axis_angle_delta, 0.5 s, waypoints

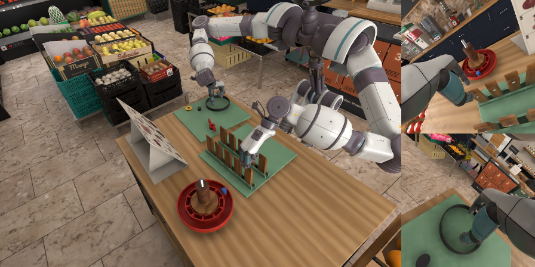R 407 -336 913, -1 0 -100, -97 -26 1, 43, tips 21 14 154, 21 101 155, 8 54 93. L 674 240 1030, 5 1 -100, -98 -17 -5, 12, tips 21 -36 153, 23 -81 155, 8 -54 93. Base. Camera 1136 698 1806, -36 -64 -68, -82 56 -10

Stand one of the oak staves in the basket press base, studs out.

right position: 0.0 0.0 0.0; gripper: 4.3; thumb: 0.0 0.0 0.0; index: 0.0 0.0 0.0; middle: 0.0 0.0 0.0
left position: 0.0 -0.1 -4.9; gripper: 1.2; thumb: 0.0 0.0 0.0; index: 0.0 0.0 0.0; middle: 0.0 0.0 0.0
base: 0.0 0.0 0.0
